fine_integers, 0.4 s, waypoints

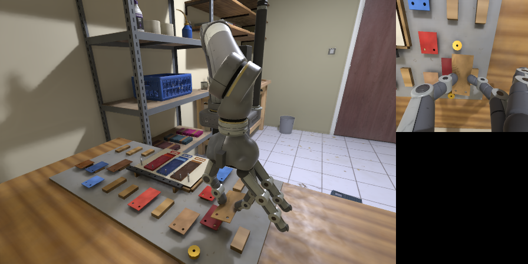R 665 318 94, 0 0 -100, -1 100 0, 21, tips 0 -22 176, 30 119 162, 0 22 178, -30 121 160. Base. Camera 1014 457 408, -79 -51 -35, -53 85 -3
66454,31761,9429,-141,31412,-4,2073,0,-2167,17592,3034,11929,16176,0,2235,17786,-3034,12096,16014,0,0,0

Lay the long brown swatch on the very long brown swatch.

61539,22741,9662,-152,31568,-39,570,0,-2030,17534,3034,12285,15844,0,1970,17698,-3034,12128,16022,20,0,2
